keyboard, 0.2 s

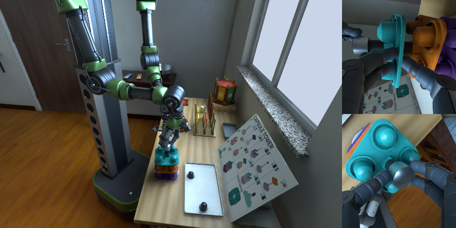R -1 543 607, -29 91 -31, -60 -42 -68, 25, tips 0 -19 144, 12 23 146, -12 23 146. L -4 605 659, -1 14 -99, 0 99 14, 4, tips 0 10 145, 12 -9 146, -12 -12 146. Base. Camera 722, 1 53 85, 100 -3 0

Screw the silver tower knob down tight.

R> s2 e23 x15 L> x4
